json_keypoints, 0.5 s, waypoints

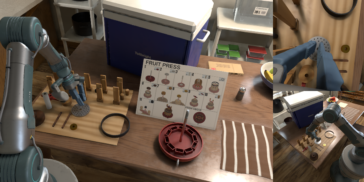R 550 -33 827, -13 -36 -92, -95 31 2, 9. Base. Camera -298 -365 1706, 74 4 -67, 7 -100 2
{"arm": {"points": [566.3, 10.8, 937.4, 564.0, -37.2, 826.5, 536.8, -28.5, 827.0]}, "base": [0.0, 0.0, 0.000]}

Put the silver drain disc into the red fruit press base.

{"arm": {"points": [570.8, 16.6, 930.8, 564.6, -34.0, 821.1, 536.5, -25.9, 822.9]}, "base": [-0.1, -0.1, 0.000]}
